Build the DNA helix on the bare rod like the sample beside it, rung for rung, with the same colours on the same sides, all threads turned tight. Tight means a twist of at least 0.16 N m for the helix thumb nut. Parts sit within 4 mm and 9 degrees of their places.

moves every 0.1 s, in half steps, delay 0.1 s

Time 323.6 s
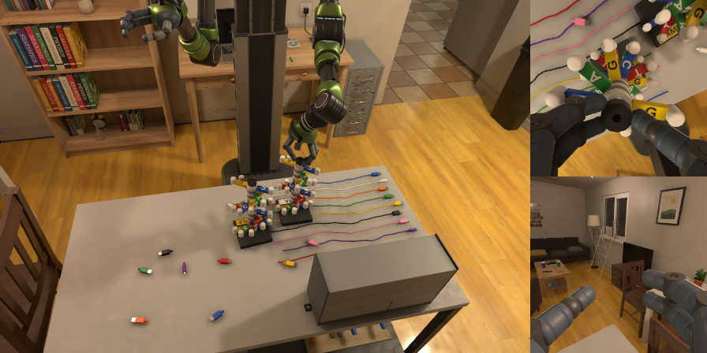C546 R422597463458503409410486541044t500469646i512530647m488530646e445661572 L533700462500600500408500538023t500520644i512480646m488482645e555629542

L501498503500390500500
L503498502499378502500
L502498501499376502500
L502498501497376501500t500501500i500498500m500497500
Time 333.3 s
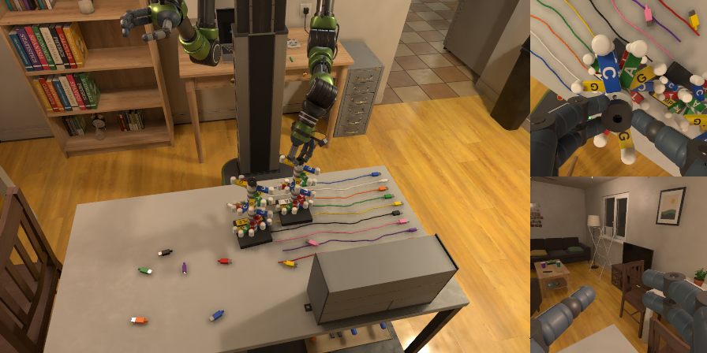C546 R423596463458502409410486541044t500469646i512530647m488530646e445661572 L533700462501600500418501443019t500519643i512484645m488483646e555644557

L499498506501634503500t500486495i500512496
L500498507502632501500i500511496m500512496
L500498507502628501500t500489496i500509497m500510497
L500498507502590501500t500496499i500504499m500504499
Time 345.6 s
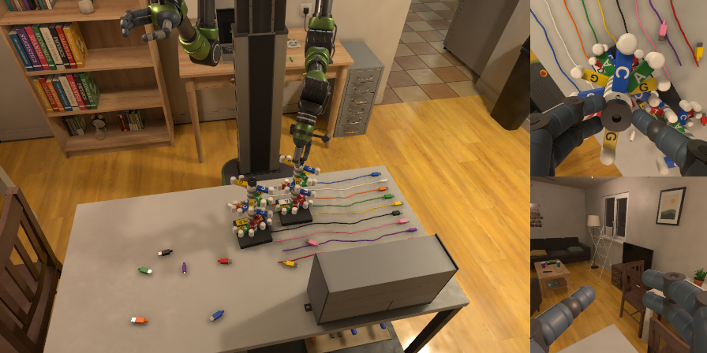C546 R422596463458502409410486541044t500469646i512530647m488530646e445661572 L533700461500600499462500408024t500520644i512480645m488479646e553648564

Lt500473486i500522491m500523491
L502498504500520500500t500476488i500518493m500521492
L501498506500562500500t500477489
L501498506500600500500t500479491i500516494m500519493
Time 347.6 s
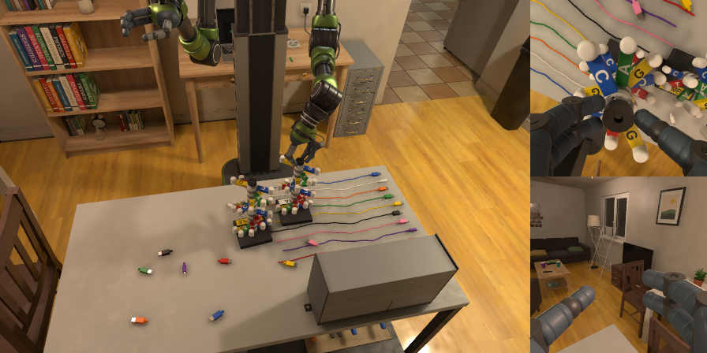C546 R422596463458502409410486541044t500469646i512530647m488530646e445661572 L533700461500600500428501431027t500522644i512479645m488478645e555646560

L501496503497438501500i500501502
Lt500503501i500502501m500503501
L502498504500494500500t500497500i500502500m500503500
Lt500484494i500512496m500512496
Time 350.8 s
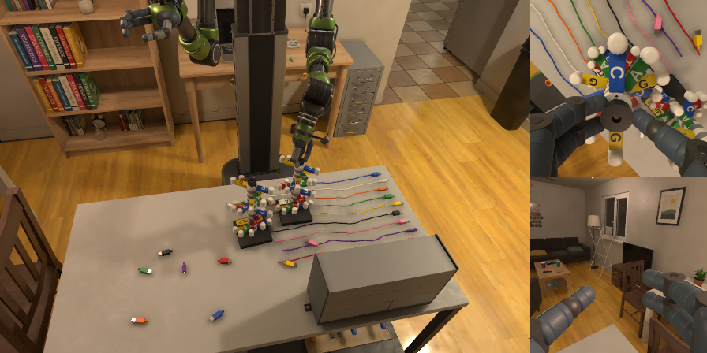C546 R422597463458502409410486541044t500469646i512530647m488530646e445661572 L533700461500600500450500414021t500519644i512482646m488481646e554648563

L501498506500560500500t500486495i500510497m500511496
L501498506500598500500
L501498506500622500500m500510497
L500498504500628500500i500509497
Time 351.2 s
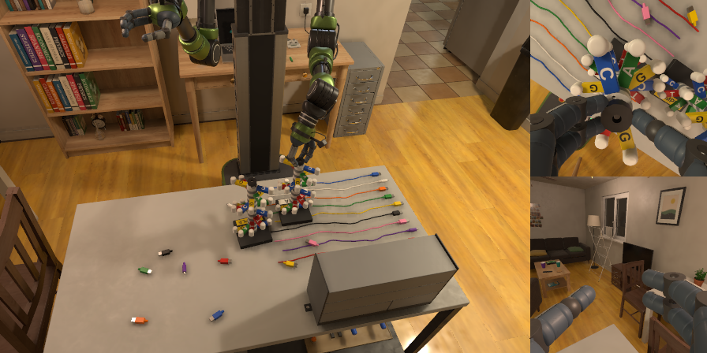C546 R422596463458502409410486541044t500469646i512530647m488530646e445661572 L533700461501600500416501445021t500519644i512482646m488482646e555644558

L500498507500630500500
L500498507502630501500t500487496m500509497
L500498507502630501500t500488496
L500496507502608501500t500493498i500505499m500505499
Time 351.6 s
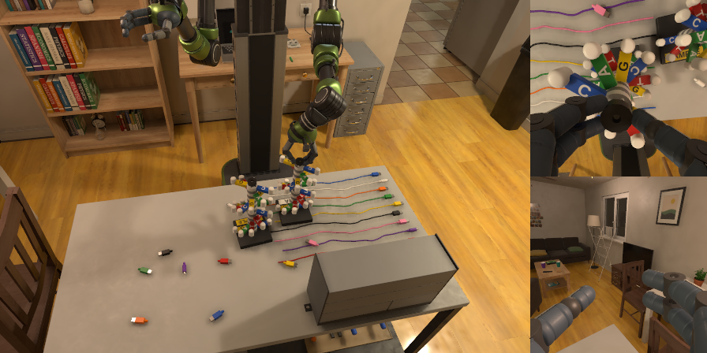C546 R422596463458502409410486541044t500469646i512530647m488530646e445661572 L533701462501600499402501520021t500519644i512482646m488482646e556632544

L500496507501566503500t500499500i500501500m500501500
L501498506501506503500t500501500i500499500m500499500
L502498504500442500500t500503500i500498500m500498500
L502498504500396500500t500504500i500497500m500497500
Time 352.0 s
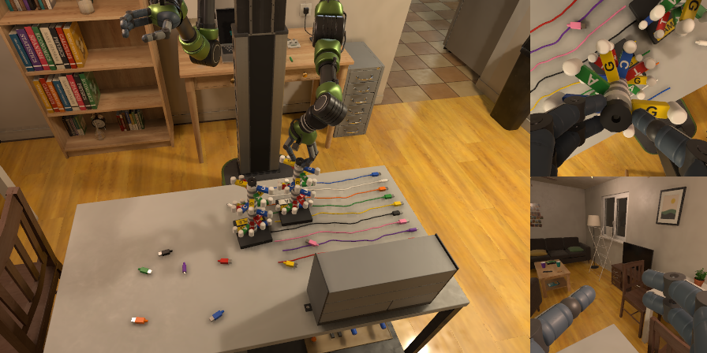C546 R422597463458502409410486541044t500469646i512530647m488530646e445661572 L533701462500600500407500536025t500521645i512480646m488480646e555628541

L502498504500372500500
L502498501499366502500t500501500m500497500
L502498501499364502500t500501500i500498500
L500498500499366502500t500501500i500498500m500498500
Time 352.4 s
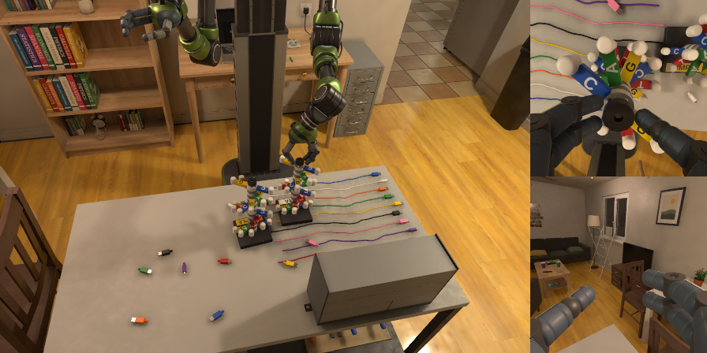C546 R423596463458502409410486541044t500469646i512530647m488530646e445661572 L533700462501600500409501460030t500524645i512477646m488477647e556642555

L502498501497366501500t500502500
L500498500497386501500m500499500
L500498500497428501500i500499500
hold
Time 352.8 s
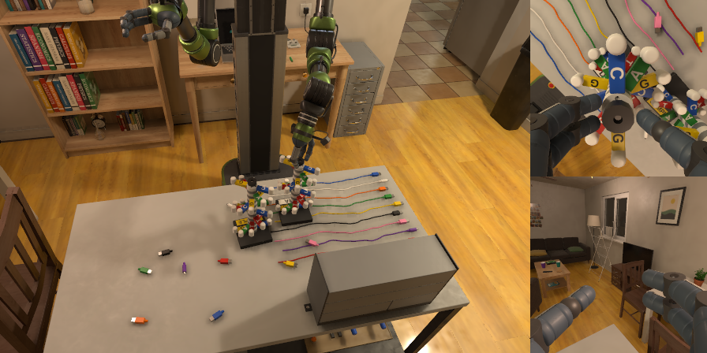C546 R422596463458502409410486541044t500469646i512530647m488530646e445661572 L533700461500600500455500411033t500526645i512476646m488475647e553648563

hold
hold
L502498504
Lm500501500
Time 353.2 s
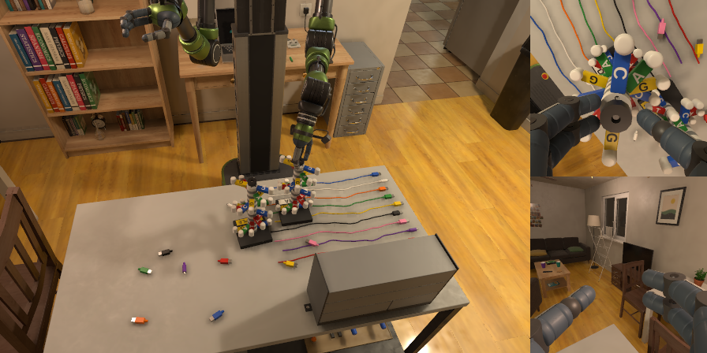C546 R423597463458502409410486541044t500469646i512530647m488530646e445661572 L533700461500600500458500409034t500526645i512475646m488475647e553648563

Lt500493499i500505499m500506499
L501496503t500499500i500502500m500503500
Lt500494499i500505499m500505499
Lt500484494i500513496m500513496
Lt500498500i500502500m500502500
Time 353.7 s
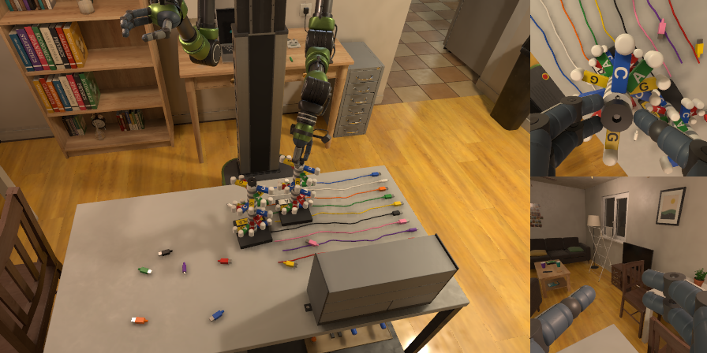C546 R422596463458502409410486541044t500469646i512530647m488530646e445661572 L533700461500600500458500409025t500521644i512479646m488480646e553648563

L502498504t500489496i500508498m500510497
Lt500479491i500516494m500518493
L502500504t500474487i500520492m500523491
L502502504t500474487
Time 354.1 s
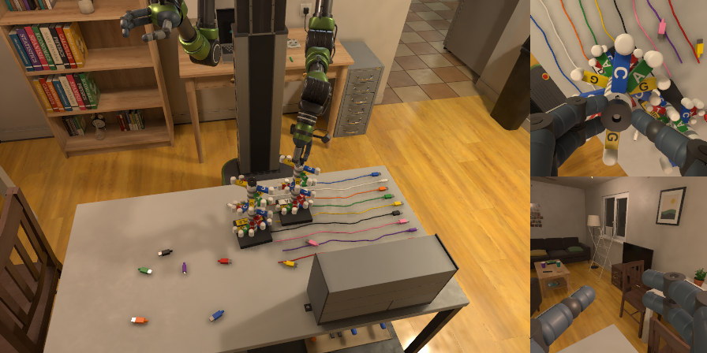C546 R422597463458502409410486541044t500469646i512530647m488530646e445661572 L533700461500600500458500409020t500519643i512482645m488482646e553648563

L501504503500512500500t500473487i500520492m500523491
L500506504500538500500t500474487
L499508506500564500500
L499508506499578502500
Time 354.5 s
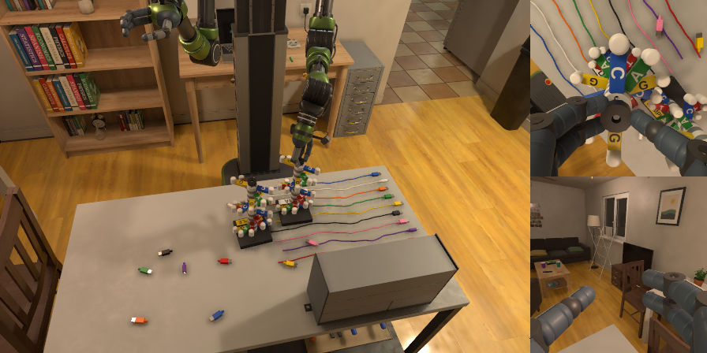C546 R422596463458502409410486541044t500469646i512530647m488530646e445661572 L533700461501600500442500418019t500518643i512483645m488482646e554647562

L499508506499584502500
L500508507502584501500
L499506509502586501500
L499506509502584501500
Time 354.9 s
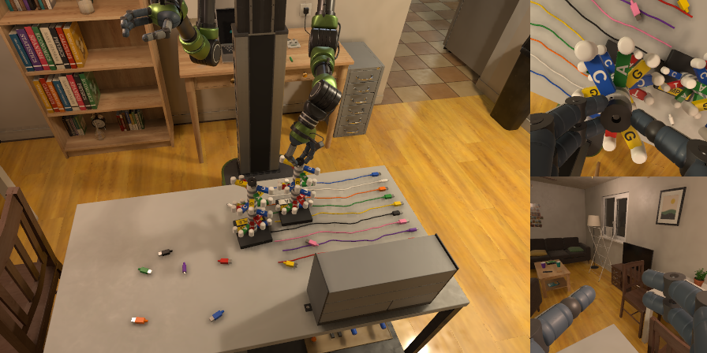C546 R422596463458502409410486541044t500469646i512530647m488530646e445661572 L533701462501600500410501455018t500518643i512482645m488484645e556643556

L500506507499572502500
L500506504499546502500i500522491m500518492
hold
hold
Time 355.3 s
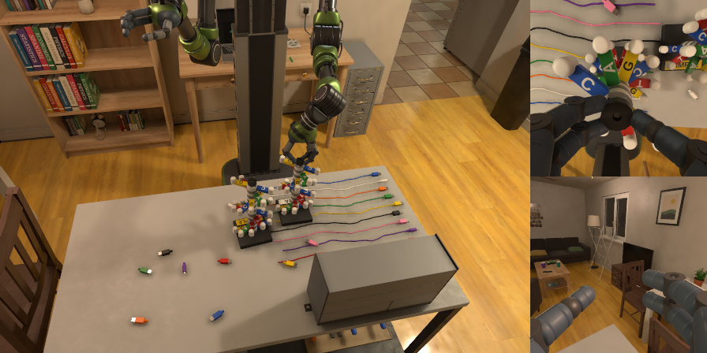C546 R423596463458502409410486541044t500469646i512530647m488530646e445661572 L533701462500600499401500486018t500518643i512481645m488486645e556639552

hold
L502506504502520501500
L501506506502534501500
L501504506502532501500
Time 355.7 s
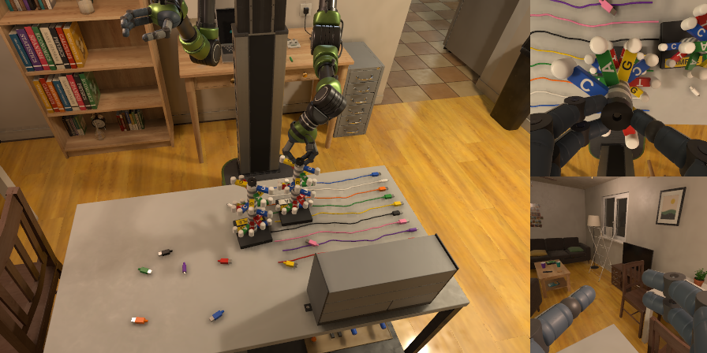C546 R423596464458502409410486541044t500469646i512530647m488530646e445661572 L533701462500600499400500494017t500518643i512481645m488486645e556637550

hold
hold
L500504504499504502500
Lt500475488i500524490m500516493
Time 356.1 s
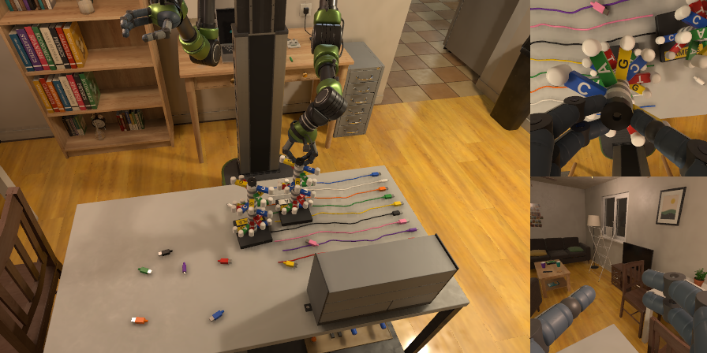C546 R423596463458502409410486541044t500469646i512530647m488530646e445661572 L533701462500600500400500501017t500518643i512481645m488486644e556636549

hold
L501504503502504501500
L501504506502520501500
L501504506500534500500
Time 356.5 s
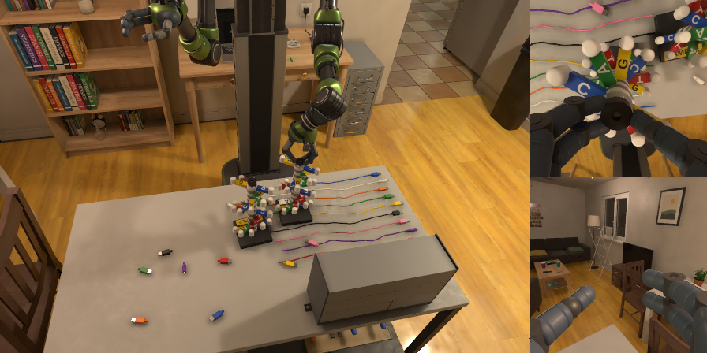C546 R423596463458502409410486541044t500469646i512530647m488530646e445661572 L533701462500600500400500504017t500518643i512481645m488486644e556636548

L501504506500532500500
L501504506
hold
hold
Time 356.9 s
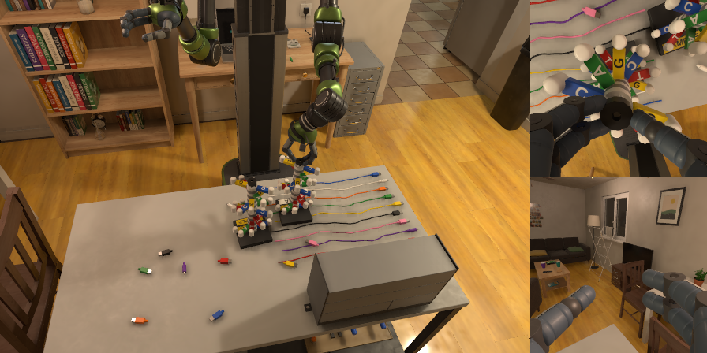C546 R422596463458502409410486541044t500469646i512530647m488530646e445661572 L533701463501600499401501517017t500518643i512481645m488486644e556633546

L501504506502520501500
L503504507502534501500
L503504507502534501500
L501504506499520502500m500514494
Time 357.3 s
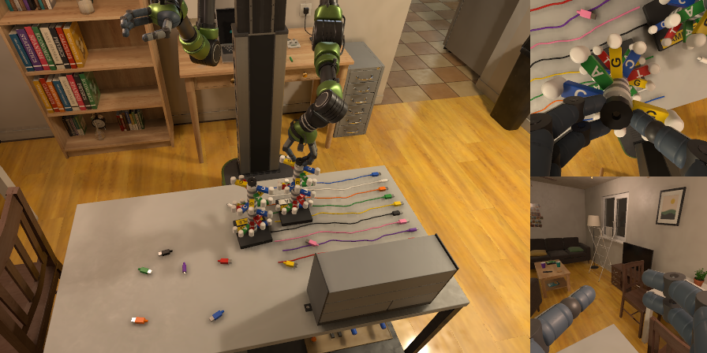C546 R422596463458502409410486541044t500469646i512530647m488530646e445661572 L533701463500600500405500530017t500518643i512480645m488488644e556630543

hold
Li500526489m500511496
hold
Lt500481492i500521492m500508497
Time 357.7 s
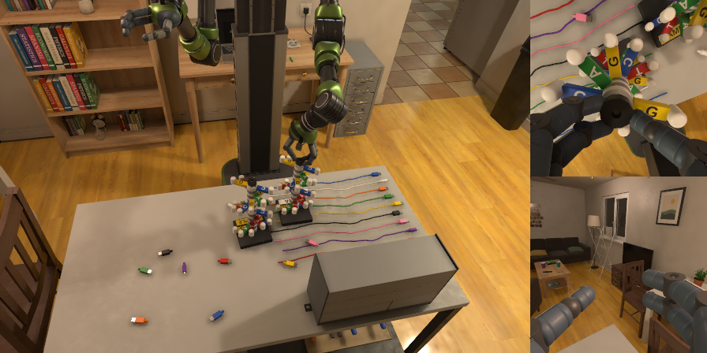C546 R423596463458502409410486541044t500469646i512530647m488530646e445661572 L533701463500600499406500533017t500518643i512479645m488488644e556630543

Lt500494498i500507498m500503499
Lt500501500i500499500m500499500
Lt500502500i500498500m500498500
Lt500503500i500498500m500497500
Lt500504500i500497500m500496500
Li500497500m500496500
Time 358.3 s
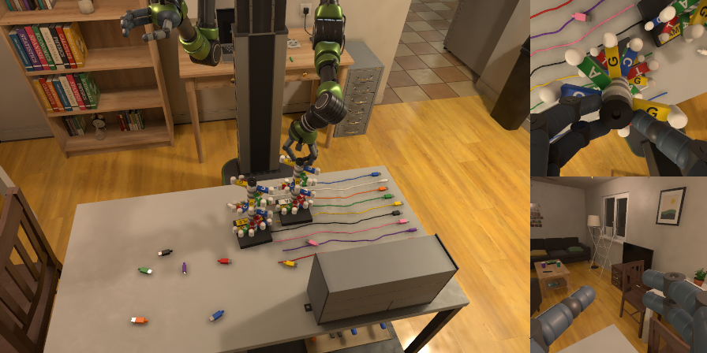C546 R423596463458502409410486541044t500469646i512530647m488530646e445661572 L533702463500600500406500533023t500521643i512476646m488485644e556630543

L501498503500500500500t500501500
Li500501500m500497500
Li500501500
L502494504t500504500i500498500m500491501
L502478504t500514502i500488501m500479502
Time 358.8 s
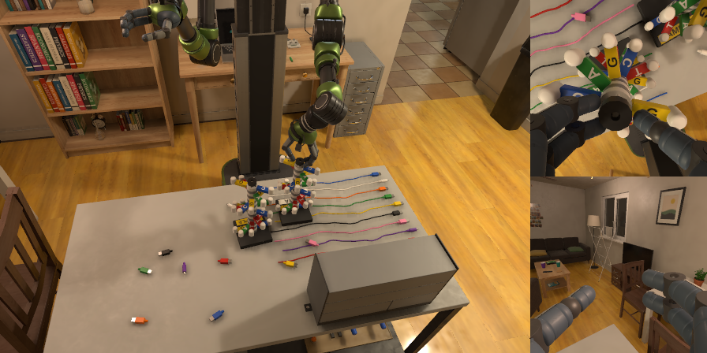C546 R422596463458502409410486541044t500469646i512530647m488530646e445661572 L533701463500600500406500533028t500523643i512475646m488480644e556630543

L502458504t500515502i500488501m500481502
L502444501500492500500m500488502
L502436501500482500500t500506501i500495500
L502424501500470500500
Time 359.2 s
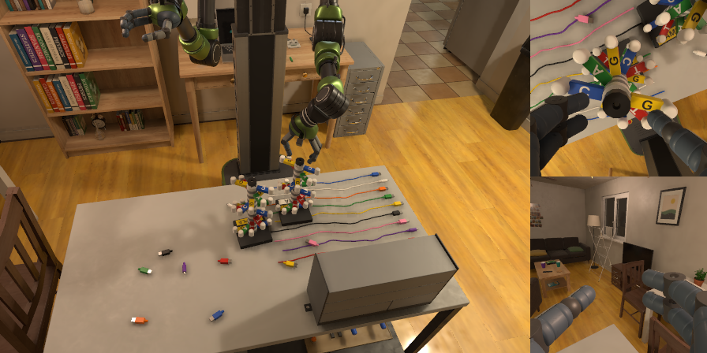C546 R422596463458502409410486541044t500469646i512530647m488530646e445661572 L533693463500600500404500529057t500537645i512463647m488462647e556632544

L503412499500464500500
L504412498500462500500
L504426500500468500500
L503452499500478500500
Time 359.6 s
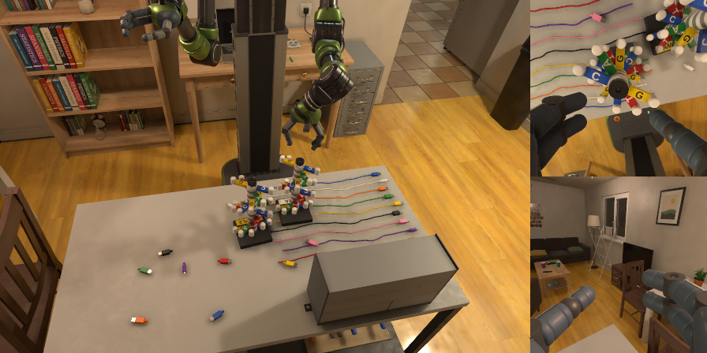C546 R422596463458502409410486541044t500469646i512530647m488530646e445661572 L533679462500600500400500508059t500539646i512462646m488462647e556635547

L502476501
hold
hold
hold
